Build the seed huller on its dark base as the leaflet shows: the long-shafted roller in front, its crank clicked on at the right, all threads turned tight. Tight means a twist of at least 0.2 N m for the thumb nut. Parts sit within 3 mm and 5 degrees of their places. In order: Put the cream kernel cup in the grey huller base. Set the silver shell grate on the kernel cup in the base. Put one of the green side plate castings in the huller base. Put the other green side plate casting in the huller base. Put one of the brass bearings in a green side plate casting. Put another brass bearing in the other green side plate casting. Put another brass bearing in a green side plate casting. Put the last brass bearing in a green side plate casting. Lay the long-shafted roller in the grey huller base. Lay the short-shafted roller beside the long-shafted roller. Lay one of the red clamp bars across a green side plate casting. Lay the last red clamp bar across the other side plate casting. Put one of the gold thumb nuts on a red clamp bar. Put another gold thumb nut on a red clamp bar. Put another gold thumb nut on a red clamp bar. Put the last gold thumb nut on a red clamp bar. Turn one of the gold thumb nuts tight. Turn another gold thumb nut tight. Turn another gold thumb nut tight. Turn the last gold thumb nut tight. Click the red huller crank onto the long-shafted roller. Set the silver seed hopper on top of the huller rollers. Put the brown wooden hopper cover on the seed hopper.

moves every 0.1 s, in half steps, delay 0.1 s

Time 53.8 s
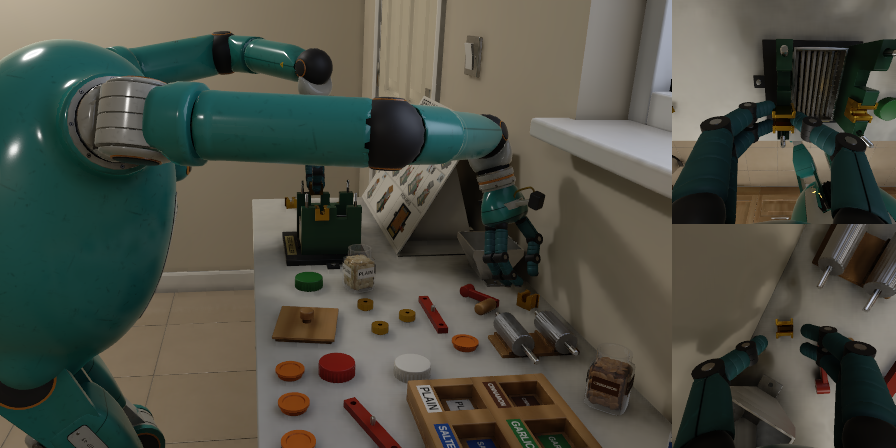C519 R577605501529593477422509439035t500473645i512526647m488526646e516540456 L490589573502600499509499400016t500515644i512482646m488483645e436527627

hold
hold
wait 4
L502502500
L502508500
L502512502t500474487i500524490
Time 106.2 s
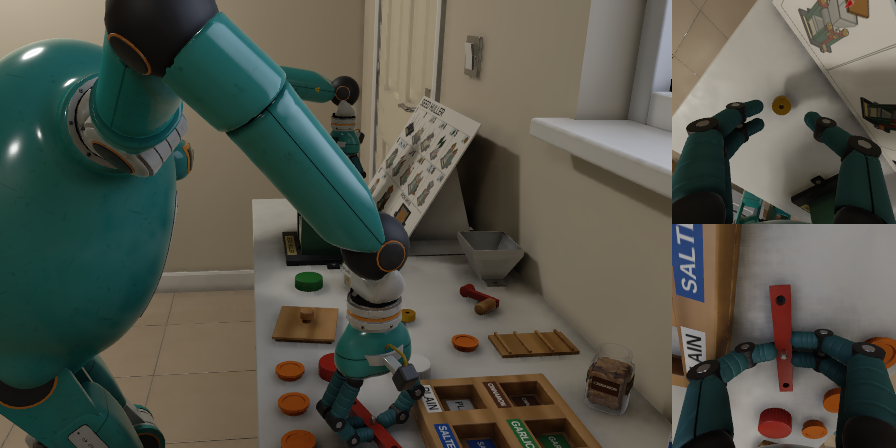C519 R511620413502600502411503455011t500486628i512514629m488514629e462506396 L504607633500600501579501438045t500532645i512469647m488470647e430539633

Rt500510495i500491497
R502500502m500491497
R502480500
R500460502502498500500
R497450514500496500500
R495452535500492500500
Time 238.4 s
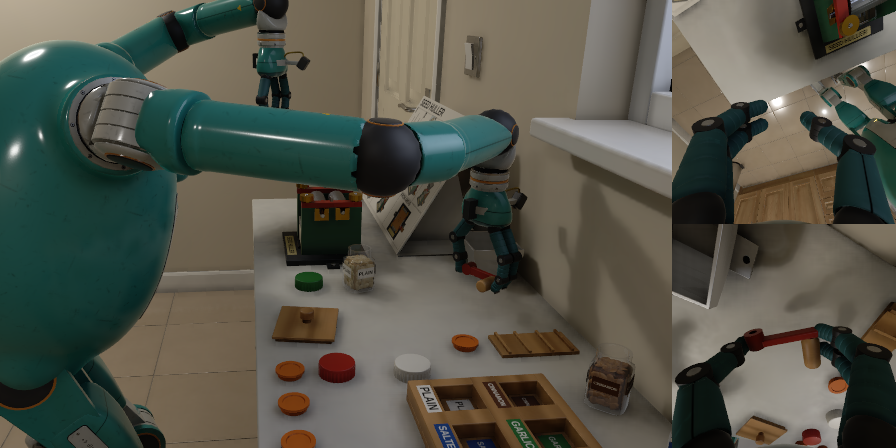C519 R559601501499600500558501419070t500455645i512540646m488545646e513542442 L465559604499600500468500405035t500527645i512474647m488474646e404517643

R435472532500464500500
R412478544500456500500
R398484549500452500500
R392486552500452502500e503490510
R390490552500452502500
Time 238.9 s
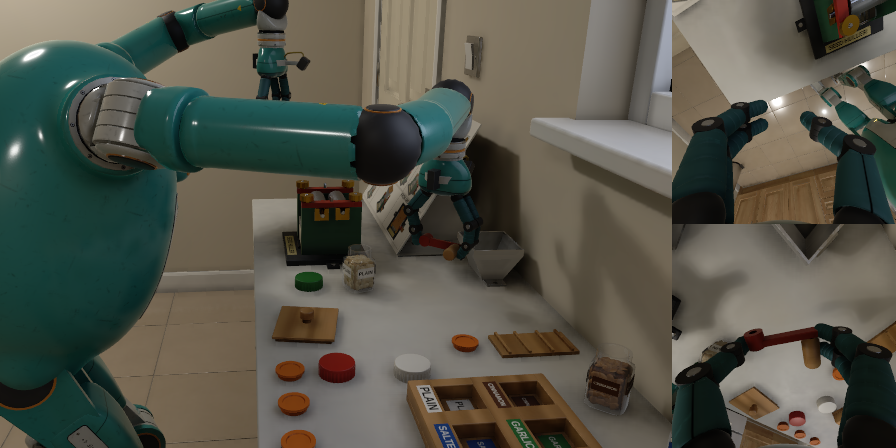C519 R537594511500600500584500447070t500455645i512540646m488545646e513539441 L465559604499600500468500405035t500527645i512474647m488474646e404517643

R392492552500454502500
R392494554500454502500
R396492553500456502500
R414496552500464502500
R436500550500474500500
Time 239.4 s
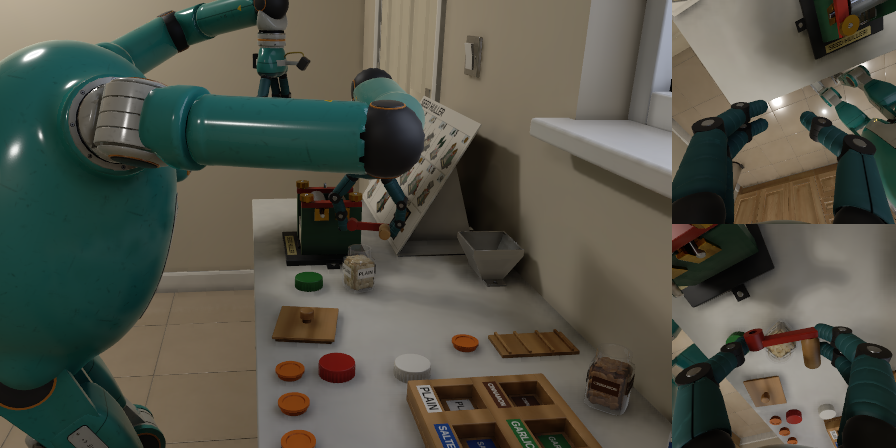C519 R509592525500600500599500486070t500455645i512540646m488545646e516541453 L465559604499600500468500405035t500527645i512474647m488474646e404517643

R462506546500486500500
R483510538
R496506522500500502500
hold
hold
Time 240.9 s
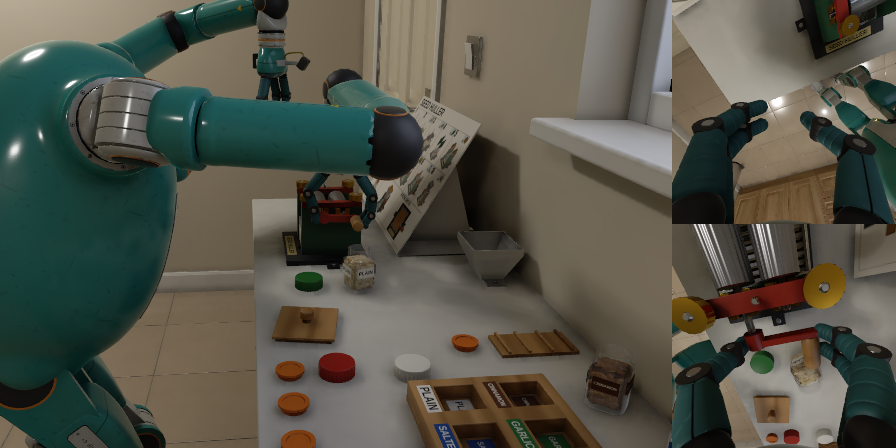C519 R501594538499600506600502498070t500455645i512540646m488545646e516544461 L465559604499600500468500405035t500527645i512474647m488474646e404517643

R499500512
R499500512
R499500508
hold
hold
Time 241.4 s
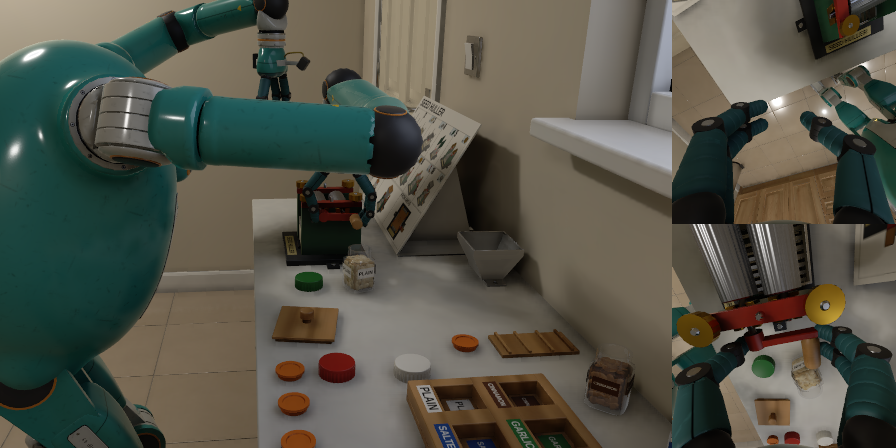C519 R501594540499600506600502498070t500455645i512540646m488545646e516544463 L465559604499600500468500405035t500527645i512474647m488474646e404517643

R499500508
R498500518
R496498522500500500500
R496498526
R496498526t500536491i500471494m500467494
R496498524
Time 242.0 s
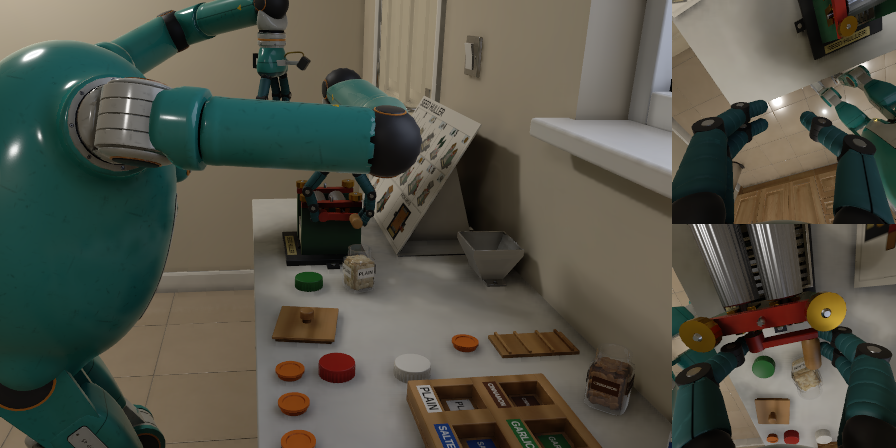C519 R501594541498600504600502499070t500455645i512540646m488546646e516544466 L465559603499600500468500405035t500527645i512474647m488474646e404517643

hold
R496498520
R497498512
R498498502
R499498494
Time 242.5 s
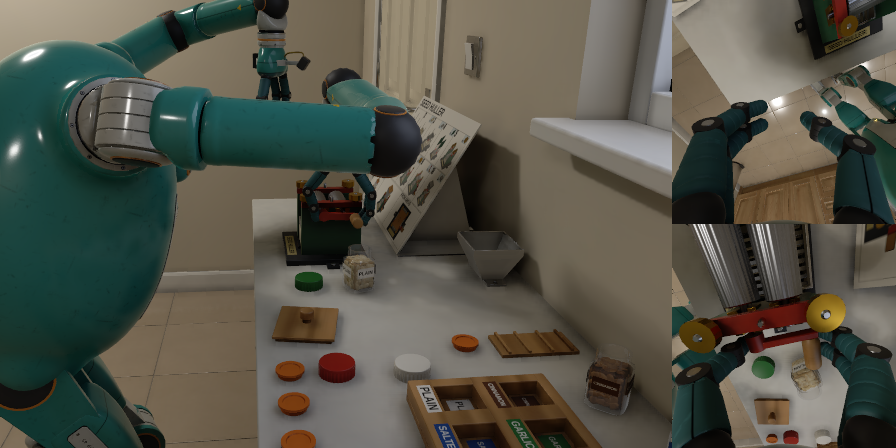C519 R501594541499600505600501499070t500456645i512541646m488546646e516544465 L465559604499600500468500405035t500527645i512474647m488474646e404517643

R499498492
hold
R502498498
R500500502
R500498502
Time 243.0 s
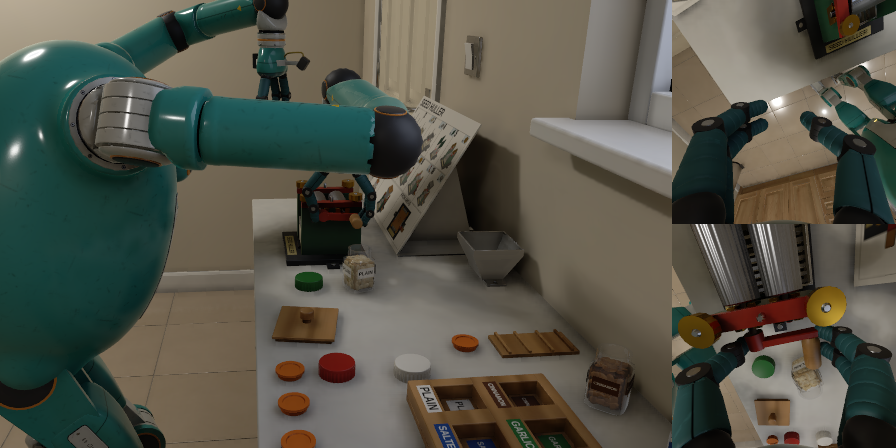C519 R501594540499600506600501499070t500456645i512541646m488546646e516544464 L465559604499600500468500405035t500527645i512474647m488474646e404517644

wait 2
R500500500t500528495i500478496m500475497
Rt500510500i500492500m500491500
Rt500499500i500501500m500501500
R500496500t500498500i500502500m500502500
R500482498t500497500i500503500m500503500
R504466498500502500500t500497500i500504500m500503500
R517462492500510498500t500491500i500511500m500509500
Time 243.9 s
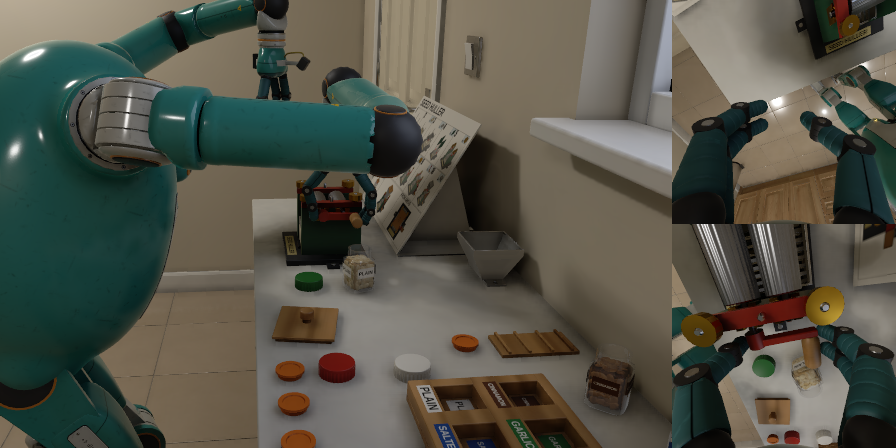C519 R501591540499600506600502498077t500452645i512544647m488549646e516542464 L465559604499600500468500405035t500527645i512474647m488474646e404517643

R537466487500522498500t500497500i500506500m500503500
R567466480499540494500t500491500i500512500m500509500
R590464474501556492500t500484500i500516500m500515500
R604466469503564490500t500484500i500518499m500515500
R608474470503568490500i500512499
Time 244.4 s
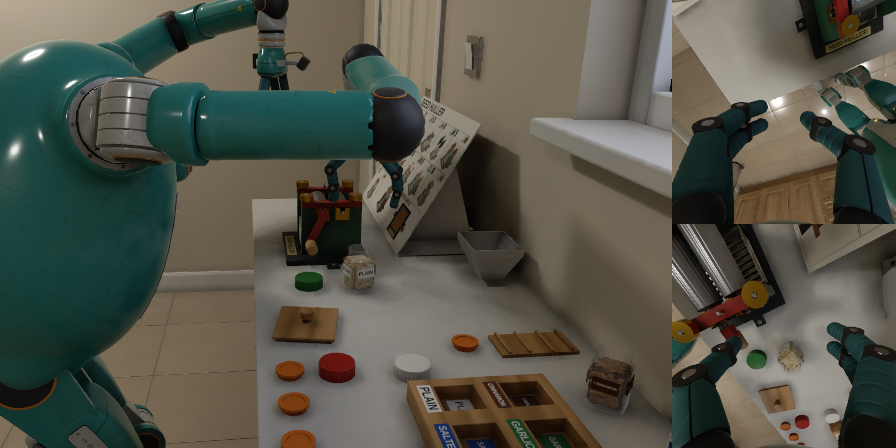C519 R518581535505600506593497464109t500436646i512562647m488564647e516536457 L465559604499600500468500405035t500527645i512474647m488474646e404517643

R612488476505570488500t500495500
R613504484507570487500t500498500
R612524494511570487500
R607542503513568487500
R599554509513564487500
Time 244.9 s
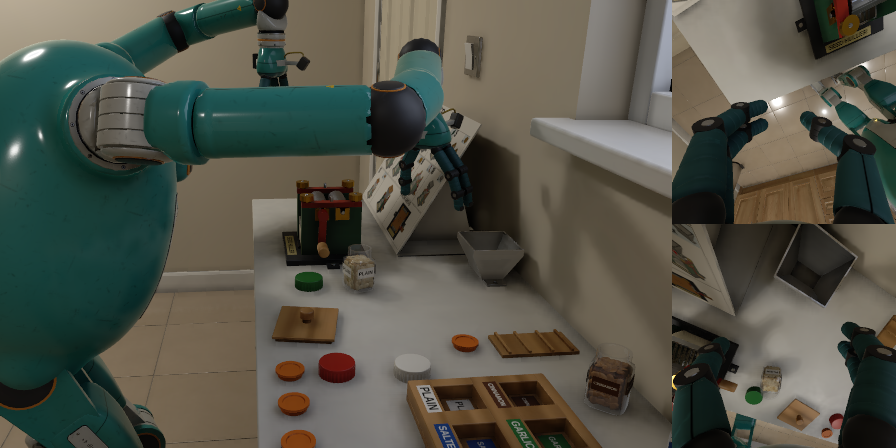C519 R549582531519598505551494414124t500429645i512570646m488570647e516537458 L465559604499600500468500405035t500527645i512474647m488474646e404517643

R589556512511558487500
R567548510509544489500
R543532508507528493500
R521516506506514495500
hold
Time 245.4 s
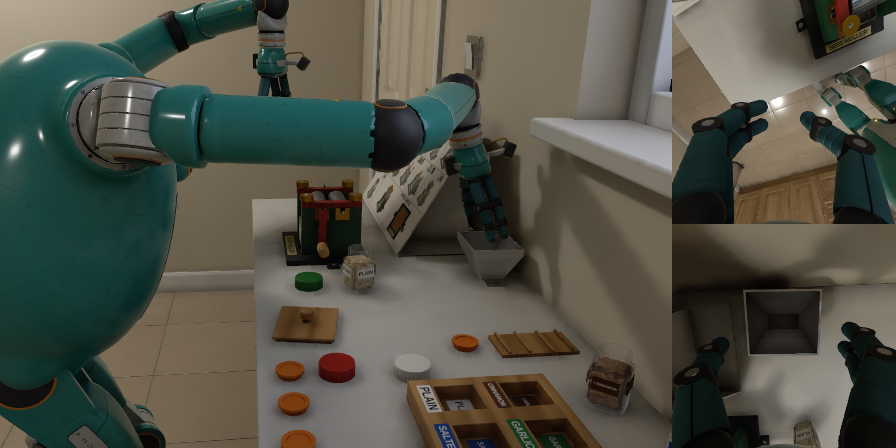C519 R567593533527596503511500401124t500429645i512570646m488570647e516543465 L465559604499600500468500405035t500527645i512474647m488474646e404517643

hold
hold
R502512500
R504524500
R508534499
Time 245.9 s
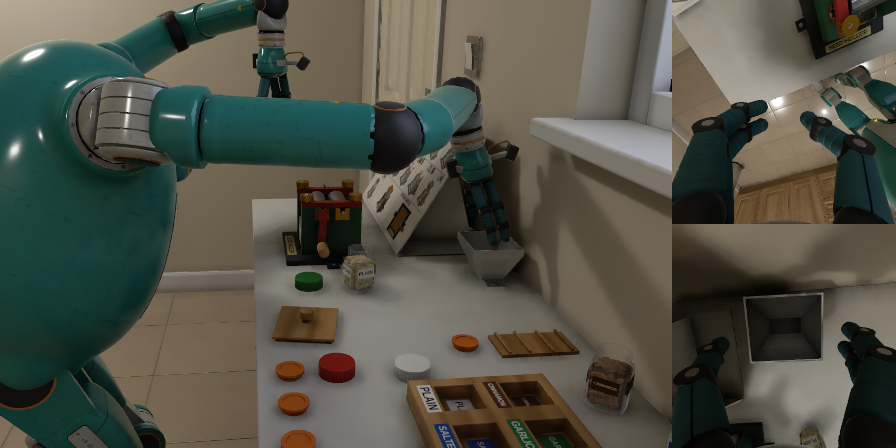C519 R568595533529596504510501401124t500429645i512570646m488570647e516544465 L465559604499600500468500405035t500527645i512474647m488474646e404517643

R510538501t500505500i500495500m500496500
R508534503t500505501i500496501m500497501
R506524501t500513503i500491503m500491503
R504512500t500505500i500494500m500494500
Rt500508499i500490499m500491499
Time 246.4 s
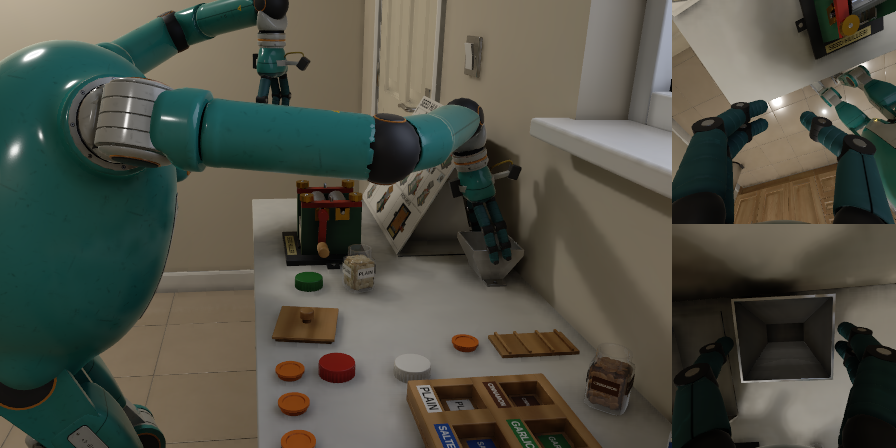C519 R570603533528596504511501401109t500438647i512564648m488564648e516547466 L465559604499600500468500405035t500527645i512474647m488474646e404517643

Rt500505498i500492498m500493498
Ri500496499m500491499
Rt500505502i500494501m500496501
Rt500517503i500486502m500489502
Rt500528502i500479502m500482502
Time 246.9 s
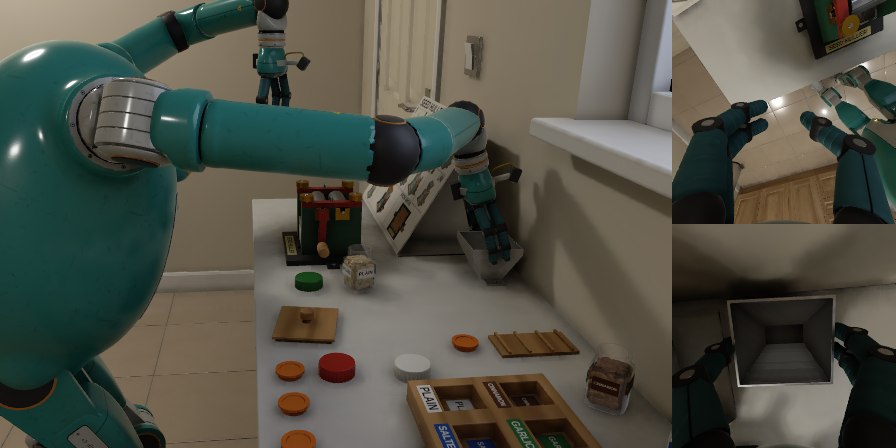C519 R570604533528596504511501401100t500440646i512557646m488557647e516547466 L465559604499600500468500405035t500527645i512474647m488474646e404517643

R500496500
R494480499t500531498i500474499m500477499
R486458497
R472436496
R455424496i500475500m500478500
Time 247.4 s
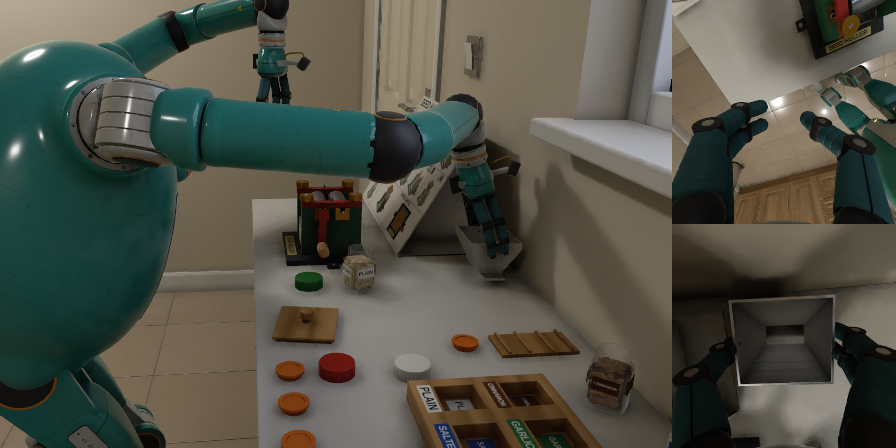C519 R567595533529596504511501401097t500442646i512556647m488555647e516544464 L465559604499600500468500405035t500527645i512474647m488474646e404517643

R439414493500498500500
R425410491e497452468
R417412491e496452474
R409416498
R403430513498498502500
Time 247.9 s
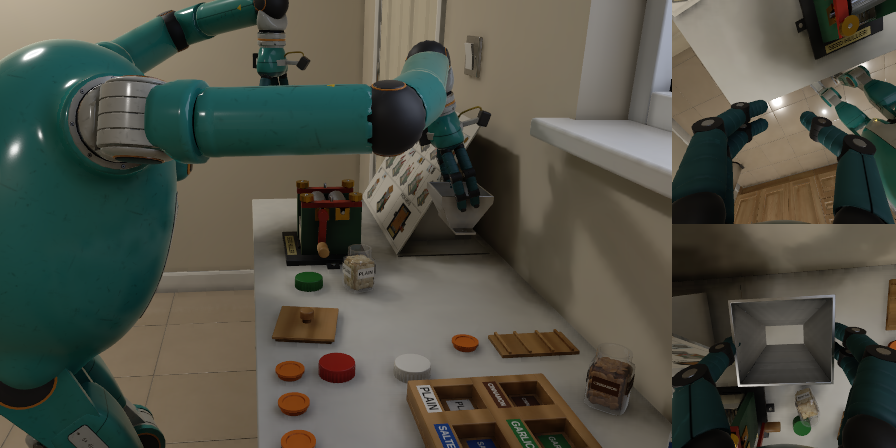C519 R547572531529596504512501401097t500442646i512556647m488555647e516532457 L465559604499600500468500405035t500527645i512474647m488474646e404516643

R398440529e498458522
R396460545e497454538
R395476557500498500500e493446555
R398490567e492458569
R402498571e487460577
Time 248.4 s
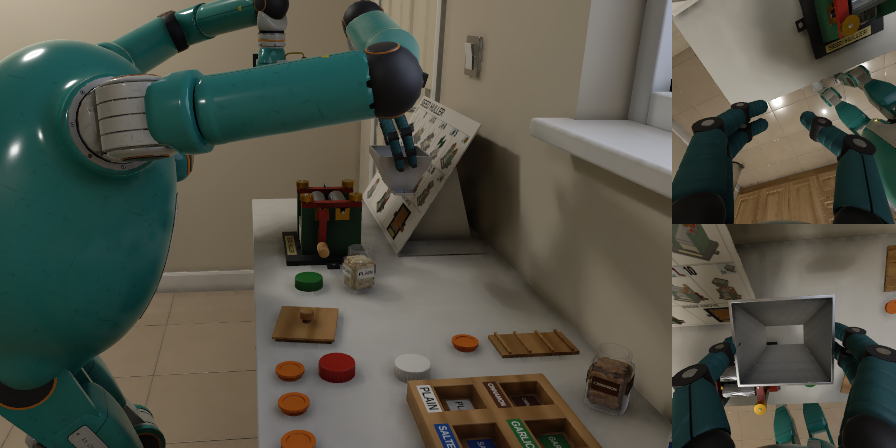C519 R522563541530595504513500401097t500442646i512556647m488555647e514520468 L465559604499600500468500405035t500527645i512474647m488474646e404516643

R402508573e483472586
R406506573e480482588
R421516561500498502500
R442516545
R468522525
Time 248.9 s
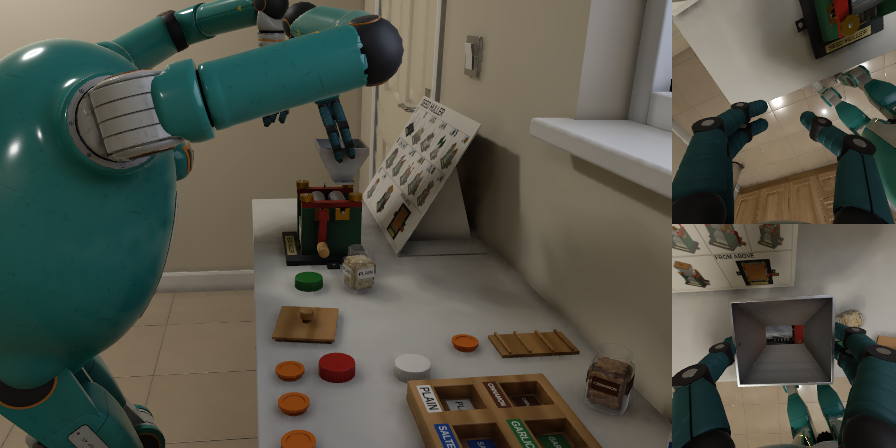C519 R498566559529596504514500401097t500442646i512556647m488555647e510517489 L465559604499600500468500405035t500527645i512474647m488474646e404516643

R489524509
R498518500
hold
hold
hold
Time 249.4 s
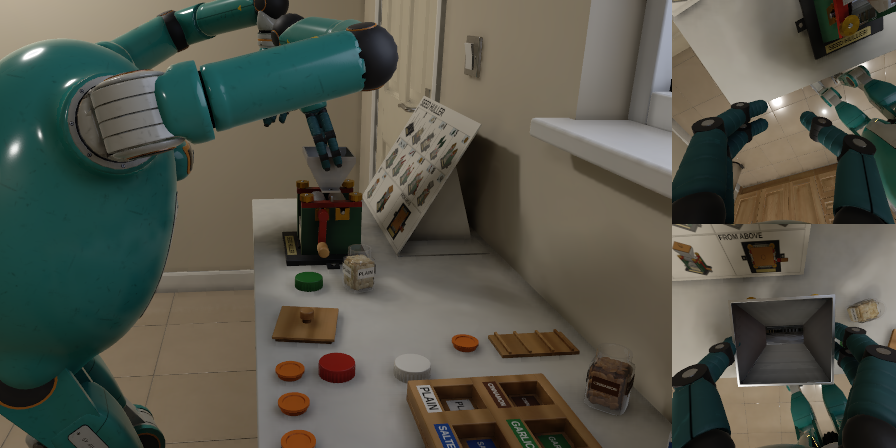C519 R495570561529596504514500401097t500442646i512556647m488555647e510518491 L465559604499600500468500405035t500527645i512474647m488474646e404516643

R500502500
R502506500502500498500
R502508500
R502508500502500498500
R500508502
R500508500
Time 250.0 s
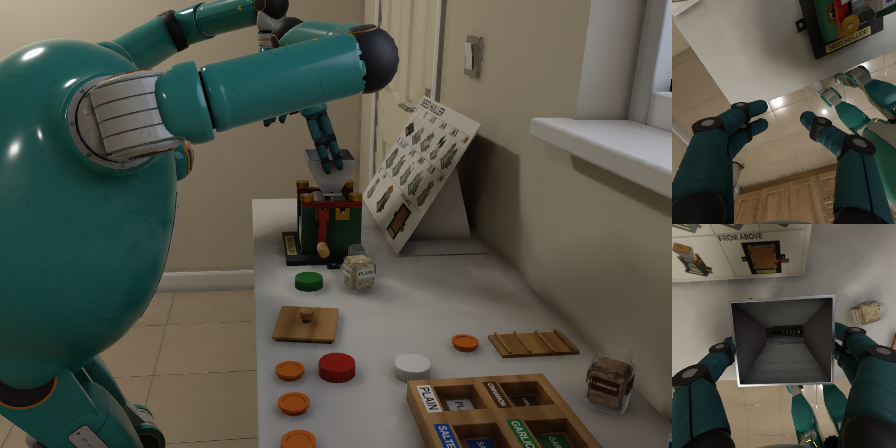C519 R495572561530595505514501401097t500442646i512556647m488555647e510520491 L465559604499600500468500405035t500527645i512474647m488474646e404516643

R498506500
R500508500
R500510500
R500512500
hold
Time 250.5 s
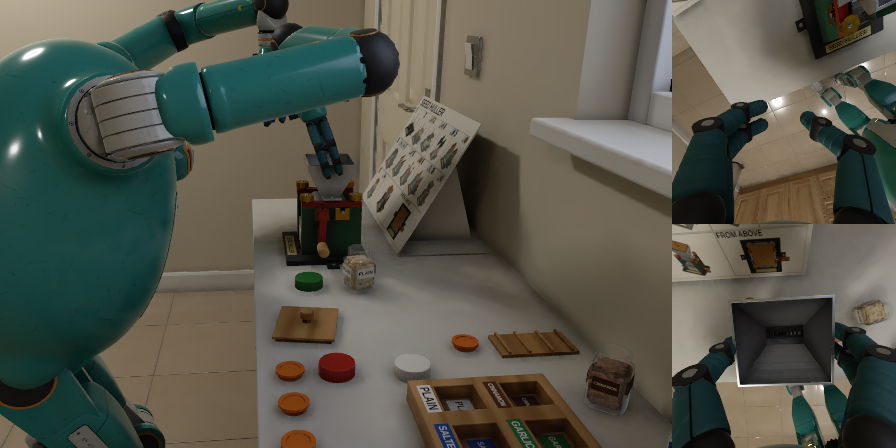C519 R495574561530595506514501401097t500442646i512556647m488555647e510521491 L465559604499600500468500405035t500527645i512474647m488474646e404516643

hold
R500500500
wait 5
Rt500518501i500485501m500487501
Rt500503500i500497500m500498500
Rt500499500i500501500m500501500
R500498500t500498500i500502500m500502500
R494480499t500497500i500503500m500503500
R484462497t500495500i500506500m500506500
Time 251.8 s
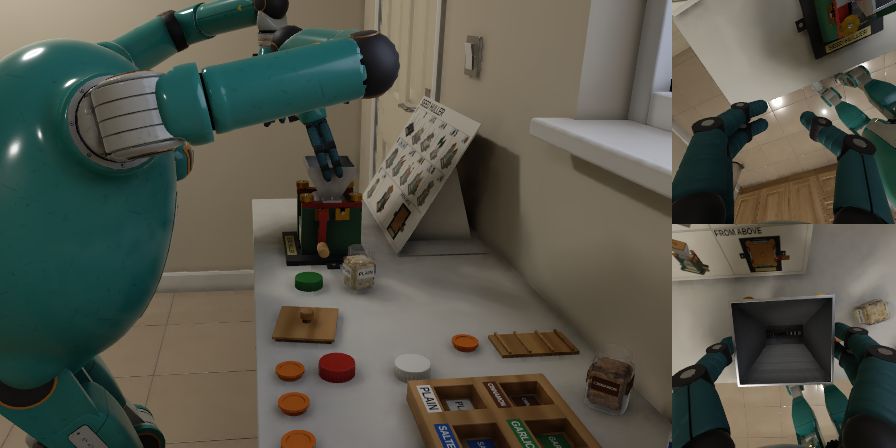C519 R495573561530595505514501401103t500438645i512559646m488558647e510520491 L465559604499600500468500405035t500527645i512474647m488474646e404516643

R465452495500502504500t500493500i500507500m500509500
R453450490501502508500t500503500i500495500m500496500e488464505
R456464474499504510500t500516500i500488500m500489500e495464486
R468482453499504512500t500516500i500488500e507484465
R483502421499506516500i500488500m500489500
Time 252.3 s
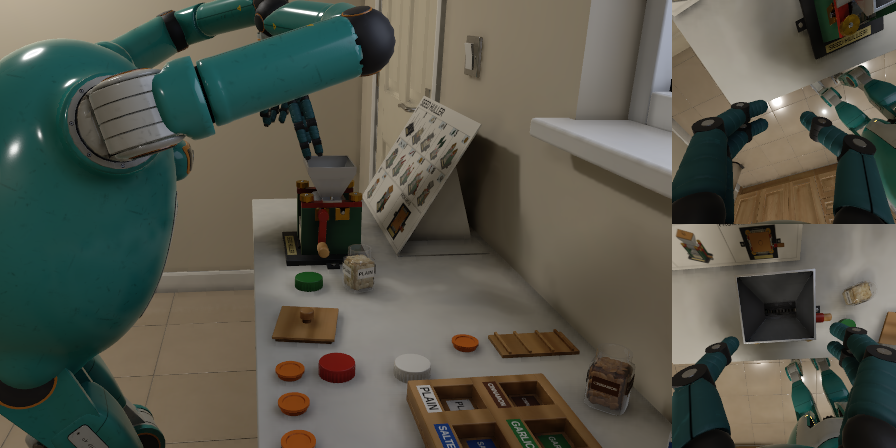C519 R485563555524597505512502401090t500446646i512554647m488554647e509513488 L465559604499600500468500405035t500527645i512474647m488474646e404516643

R495516394500506520500i500488500m500488500
R506524381500506520500t500502500i500488500m500488500
R509530379500506520500t500504500i500488500m500488500
R513534378498506520500t500507500i500488500m500488500
R515534378498506518500t500509500i500488500m500488500e483522351
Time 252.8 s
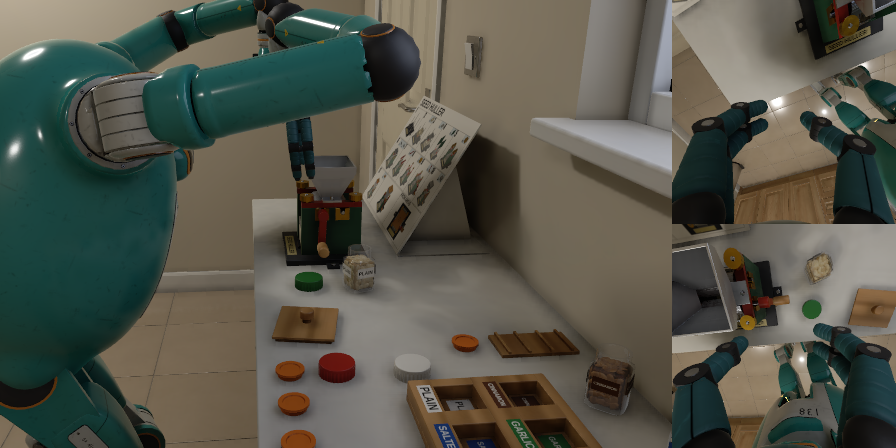C519 R485569524507600504505504400066t500453646i512536647m488537647e514520455 L465559604500600500468500405035t500527645i512474647m488474646e404517643

R515536378498506518500t500509500i500495500m500495500e462510347
R516538380498506518500t500511500i500495500m500495500
R518542382498506518500t500512500
R518548382498506518500t500503499i500496499m500496499
R516552390496506518500t500510498i500490498m500489498
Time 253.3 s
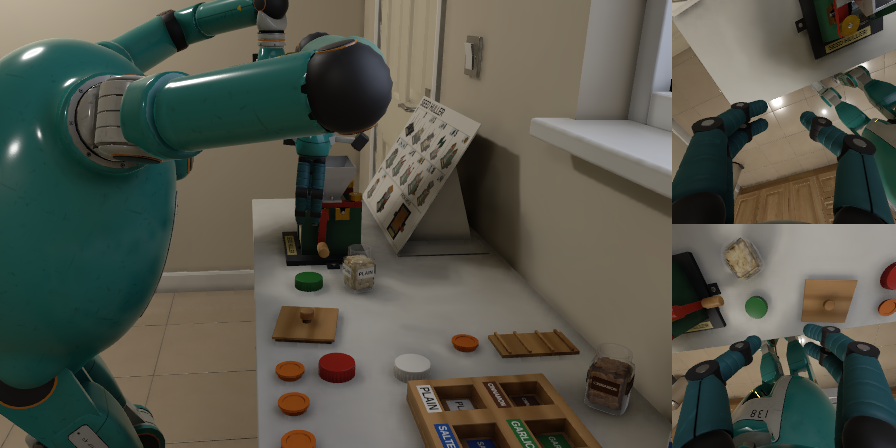C519 R489581492490599503499503400044t500468646i512528646m488529647e497521415 L465559604499600500468500405035t500527645i512474647m488474646e404516643

R515562398496506518500t500503500i500498500m500498500
R510570433497506514500t500512498i500494499m500493499
R505574463497504512500t500499501i500505501m500504501
R505566488497502510500
R504550498499502506500m500505501
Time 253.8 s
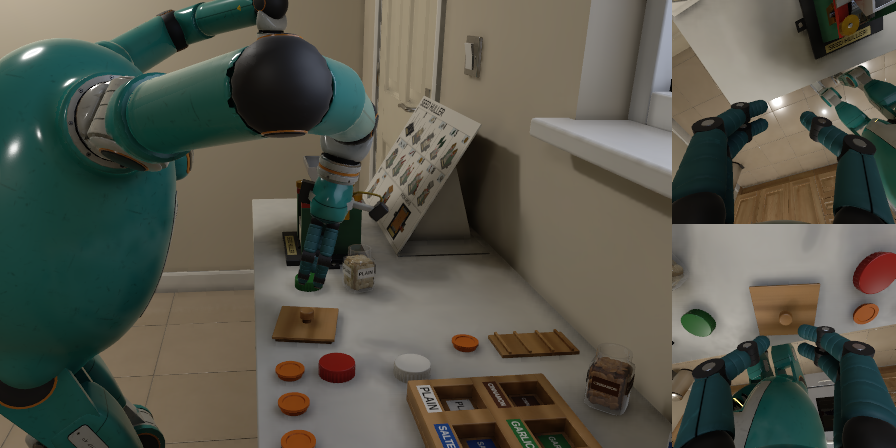C519 R491599476476597502494500400035t500473645i512526646m488525646e488521405 L465559604499600500468500405035t500527645i512474647m488474646e404516643

R500528500
hold
R498500500500500500500
hold
R500502500
R498520502
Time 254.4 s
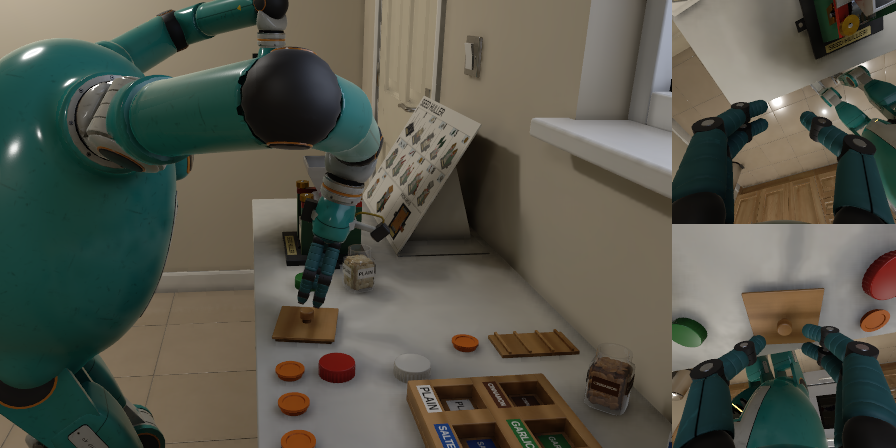C519 R491602476474597502494500400039t500471646i512528646m488528647e489523406 L465559604499600500468500405035t500527645i512474647m488474646e404516643

R494538505t500504500i500496500m500495500
R492544503t500505500i500495500
R492540501t500505500m500495500
R494522501t500505500i500495500m500494500
Rt500505500i500495500m500495500
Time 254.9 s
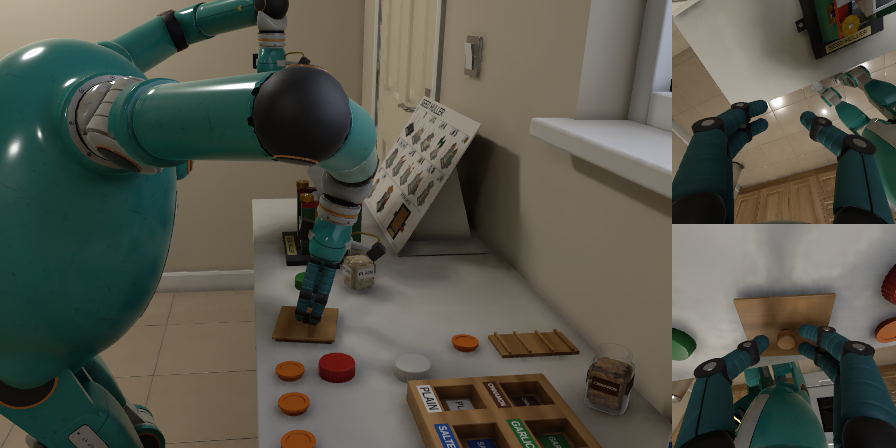C519 R489611476474597502493500400030t500476646i512523646m488523647e491527407 L465559604499600500468500405035t500527645i512474647m488474646e404516643

Rt500505500m500494500
R500504500t500505500i500496500m500494500
Rt500505500i500496500m500494500
Rt500505500i500496501m500494500
Rt500501500m500499500
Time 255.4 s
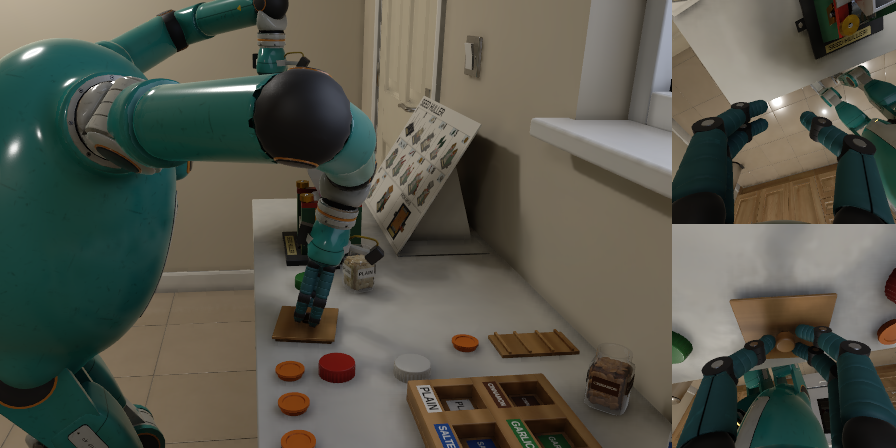C519 R489611476475597501493500400017t500483646i512520646m488515647e491527407 L465559604499600500468500405035t500527645i512474647m488474646e404516643

Ri500496500m500500499
R500504502t500500499i500495500
hold
Ri500495500
Ri500495500
hold
Ri500495500
hold
Ri500501500
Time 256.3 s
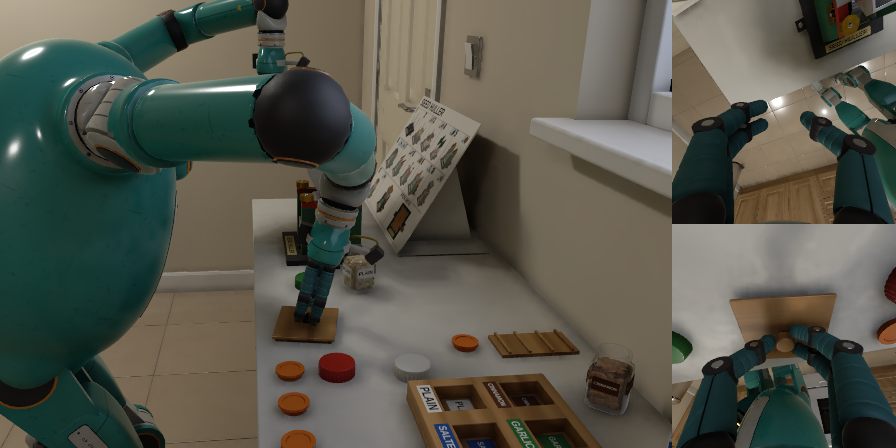C519 R489611476475597501493500400014t500483645i512514646m488515646e491527407 L465559604499600500468500405035t500527645i512474647m488474646e404516643

Rt500505498i500498499m500495498
Rt500511496i500494498m500491497
Rt500514495i500490497m500489496
R502498502t500512495
R506480501t500512495m500489496
R510454501t500510496i500493498m500491497
R512420499500498500500t500507497i500494498m500492497
R510394499
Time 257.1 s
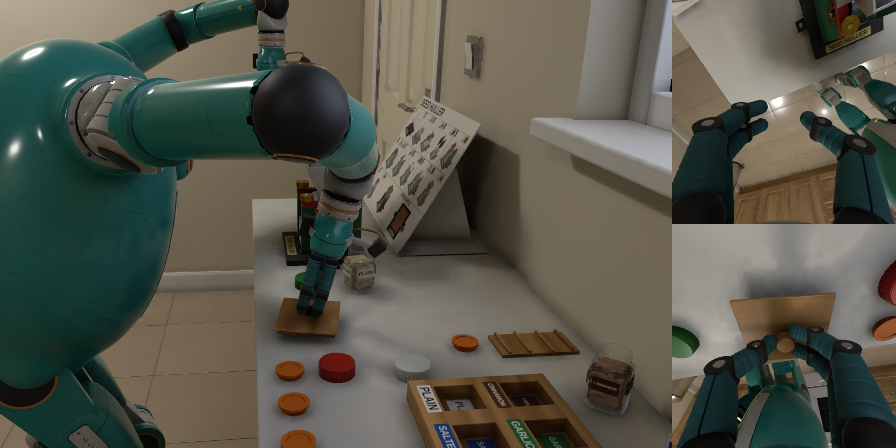C519 R491605476475597502494500400012t500485645i512513646m488514646e489523406 L465559604499600500468500405035t500527645i512474647m488474646e404516643

R506384503500496500500t500509497i500493498m500491497
R501388514500494502500t500511496i500492497
R502400544500492502500t500512495i500491497m500490496e531492533
R505418576500492502500
R507438600500492500500
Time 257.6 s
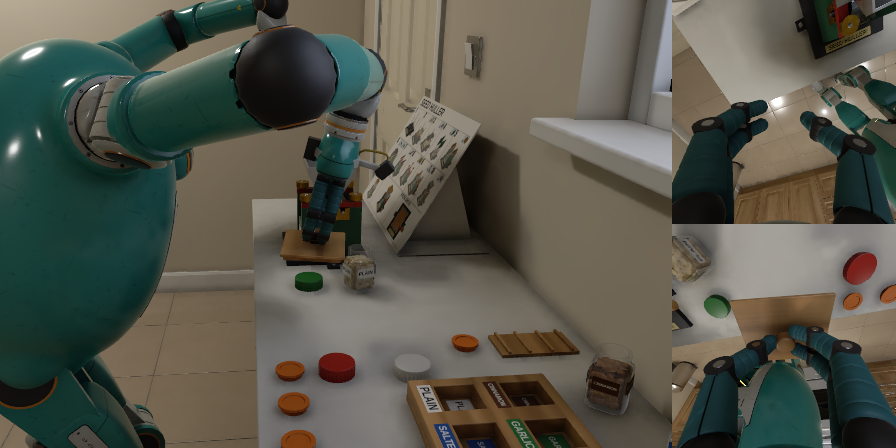C519 R492576483475597501499500400011t500485645i512513646m488514646e493519412 L465559604499600500468500405035t500527645i512474647m488474646e404517643

R506452614500494500500
R505466622500494502500
R505474624500494500500
R507480624500494500500e546502632
R507482626500494500500e532498632
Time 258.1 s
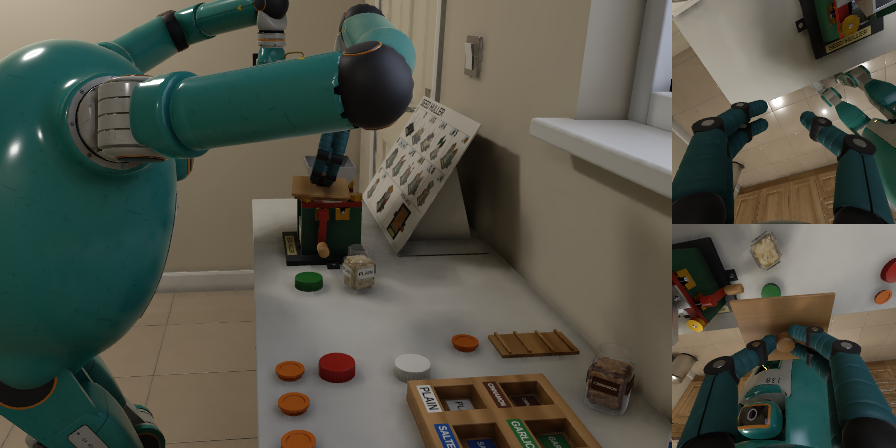C519 R494565514475597498505500400011t500485645i512513646m488514646e513523446 L465559604499600500468500405035t500527645i512474647m488474646e404517643

R505484624500494500500e517494629
R505484624502494498500
R507486624502494498500
R507488620502494500500
R505494604502494500500
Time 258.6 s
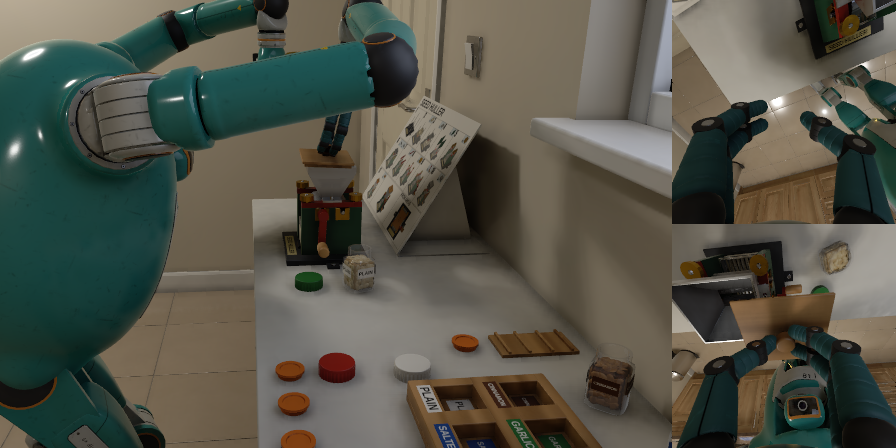C519 R496560548475597496511499401011t500485645i512513646m488514646e513521481 L465559604499600500468500405035t500527645i512474647m488474646e404517643

R505504580
R506516544
R503524514
R502518500
hold
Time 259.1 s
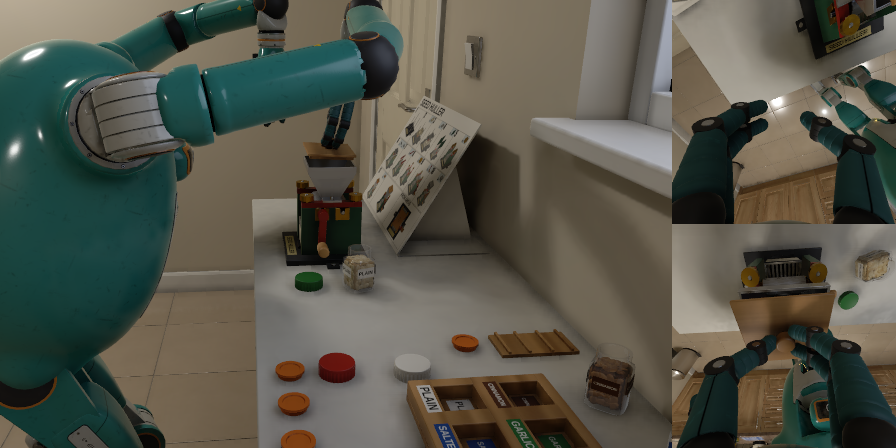C519 R496564562475597496513500401011t500485645i512513646m488514646e510523491 L465559604499600500468500405035t500527645i512474647m488474646e404517643

hold
hold
R500502500498500496500
R498506500495500490500
R496508500495500488500
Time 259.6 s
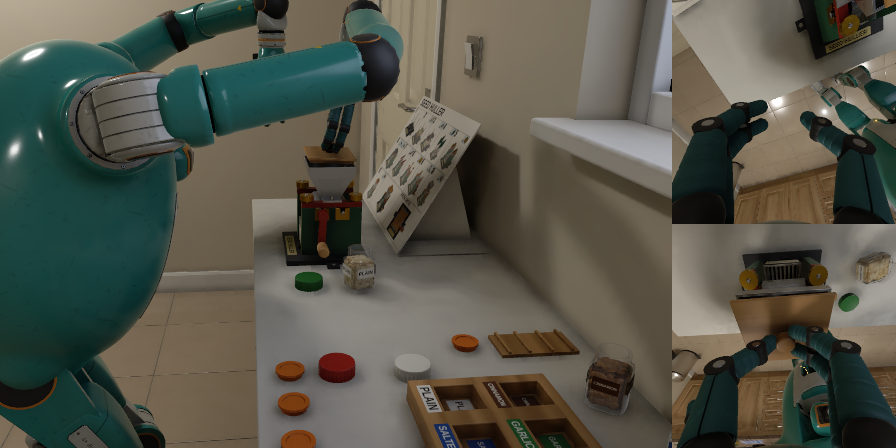C519 R496564562478597495513498401011t500485645i512513646m488514646e510522492 L465559604499600500468500405035t500527645i512474647m488474646e404517643

R498510500
R500508500
R500508500
R500508500
R500510500
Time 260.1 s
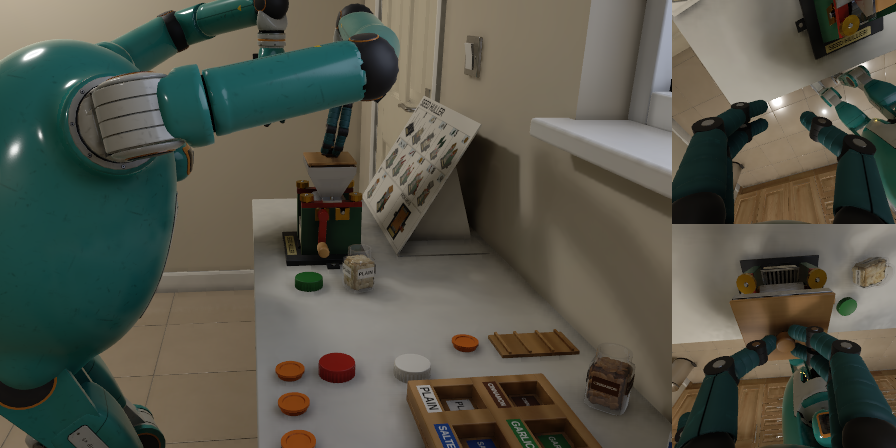C519 R496567562481598494513496401011t500485645i512513646m488514646e510523492 L465559604499600500468500405035t500527645i512474647m488474646e404517643

R500508500
R500504500
R500500500
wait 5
Rt500506498i500495498m500495498
Rt500499500i500499500m500499500
Rt500498500i500502500m500501500
R500498500t500498500i500503500m500503500 L498500498t500504500i500496500m500496500
R502482502t500497500i500504500m500504500 L487500493500504500500t500512500i500488500m500488500
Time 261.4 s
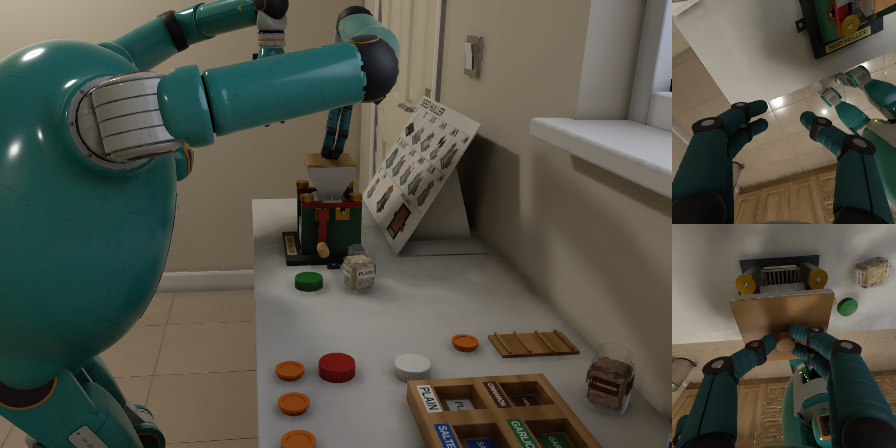C519 R496567562481598494513496401015t500483645i512514646m488516646e510523492 L465559604499600500468500405036t500527645i512474647m488474646e404517643

R506468497t500493500i500509500m500508500 L473500486500510500500
R506468475502498498500e502466476 L454500476500516500500
R503478446501498494500t500497500i500505500m500504500e509464443 L445500471500518500500m500496500
R500486410503496492500t500491500i500510500m500509500e518478406 L454500474500516500500
R500492384505494490500t500485500i500515500m500515500e518486382 L468498481500512500500
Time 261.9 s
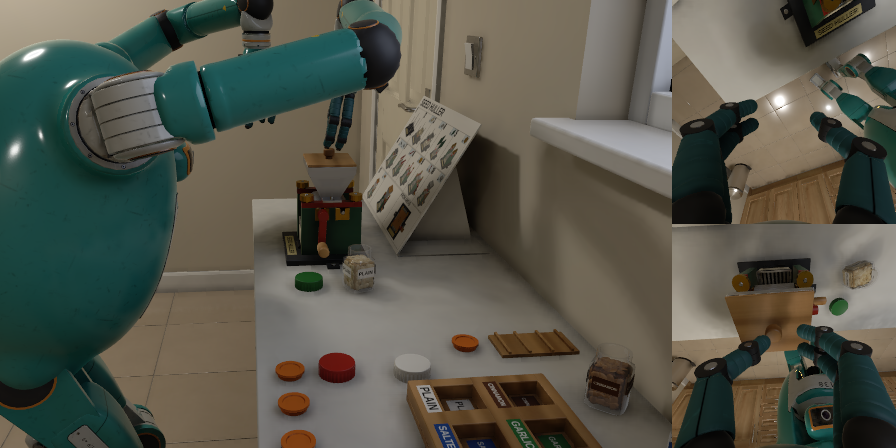C519 R497561554484599495514497401030t500476645i512523646m488523646e512516480 L455559598500600500457500410059t500539645i512463647m488463646e398515645

R501498369503492488500i500514500 L483502489
R500494367503492488500t500492500
R499496370503492490500
R499496378503494490500
R500496406501496492500
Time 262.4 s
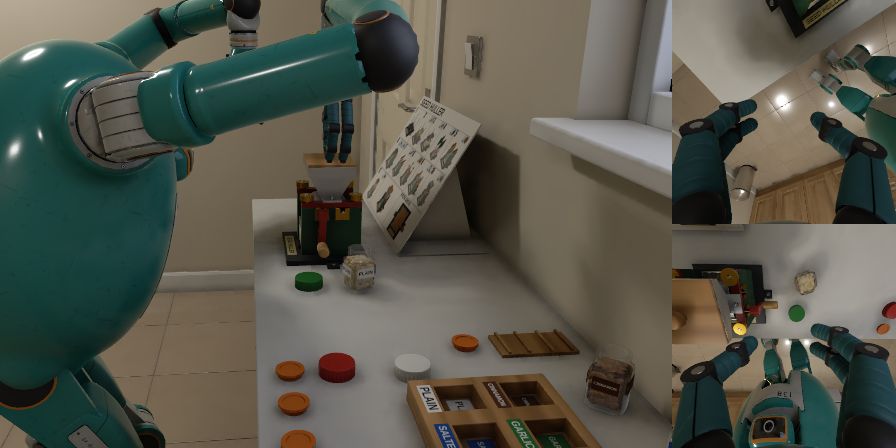C519 R497560520496600499521500402058t500462645i512538646m488537646e510514444 L452559596500600500454500411059t500539645i512462647m488462646e397515645

R499498438499496494500
R499500470
R501500490
hold
R500500500500500500500
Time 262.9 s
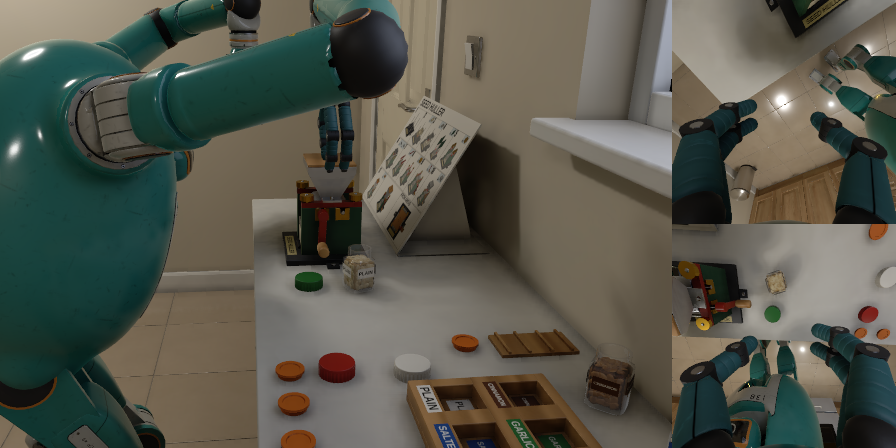C519 R497559508500600499523499403059t500461645i512538646m488538646e507514435 L452559597500600500454500411059t500539645i512462647m488462646e397515645

hold
hold
hold
hold
hold
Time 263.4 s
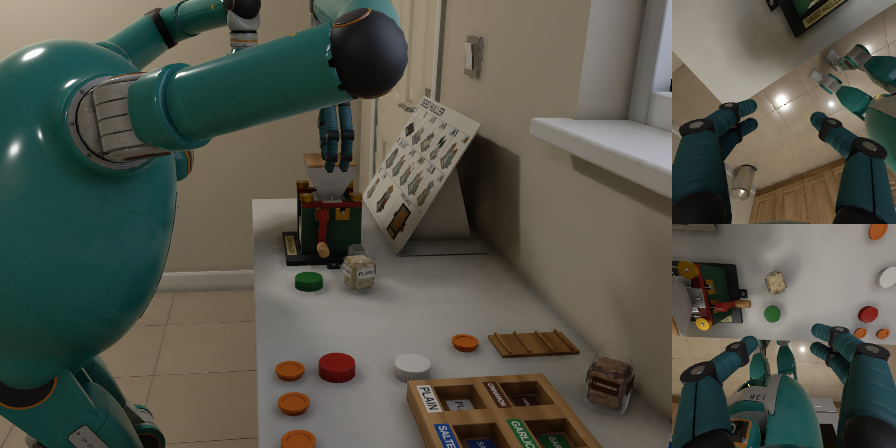C519 R497559508500600499523500403059t500461645i512538646m488538646e507514435 L452559596500600500454500411059t500539645i512462647m488462646e397515645

hold
hold
hold
hold
hold
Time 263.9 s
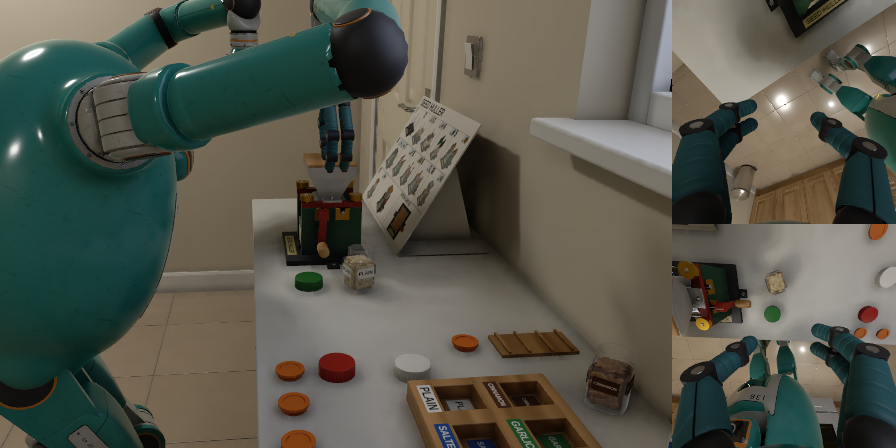C519 R497559508500600499523500403059t500461645i512538646m488538646e507514435 L452559596500600500454500411059t500539645i512462647m488462646e397515645

done
